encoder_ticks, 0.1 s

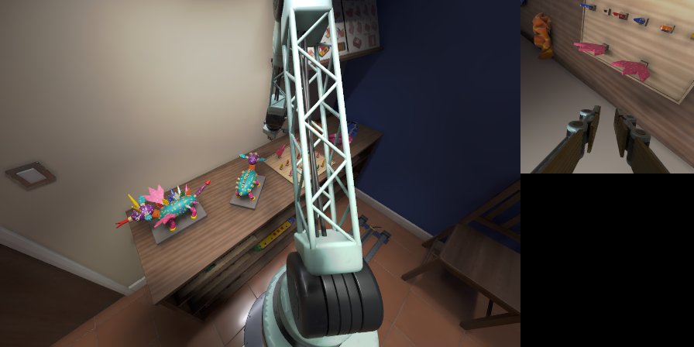R joints 34 45 113 14 -21 -67, 792 -549 196, 51 -46 -73, -12 80 -59, 28. Torso joints 220. Camera 44 159 832, 56 -45 -70, -63 -78 0
2434,2555,3335,2212,1804,1289,28,220

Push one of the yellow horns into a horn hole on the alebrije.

2487,2552,3292,2146,1922,1290,28,220
